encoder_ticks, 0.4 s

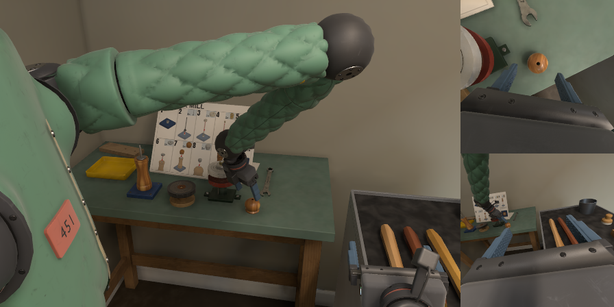R joints 10 14 -17 127 -114 55 -38, 648 15 290, 42 91 -7, 91 -41 8, 110. L joints 102 -6 132 122 131 52 -105, 551 602 82, 32 18 -93, 48 -88 0, 77. Torso joints 833. Base. Camera 273 -435 721, 19 89 -42, 98 -21 -1
2164,2206,1850,3492,756,2676,1620,110,3207,1975,3549,3436,3539,2639,852,77,833,0,0,2048

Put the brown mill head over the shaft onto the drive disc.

2164,2206,1849,3492,756,2676,1620,110,3202,1977,3550,3430,3542,2640,853,77,833,0,0,2048
